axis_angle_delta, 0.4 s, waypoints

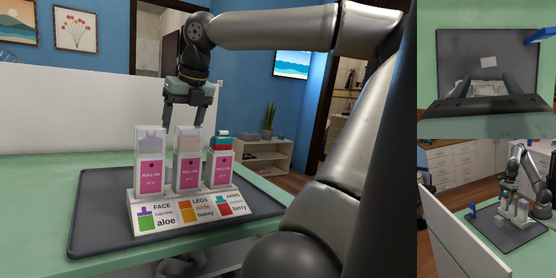R 420 -77 175, 30 -3 -95, -11 -99 -1, 74. Base. Camera -59 220 277, 76 -61 -22, -61 -79 9

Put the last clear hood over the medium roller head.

position: 3.9 -1.2 -8.4; rotation: -0.12 -0.12 0.98 3.3
base: 0.0 0.0 0.0
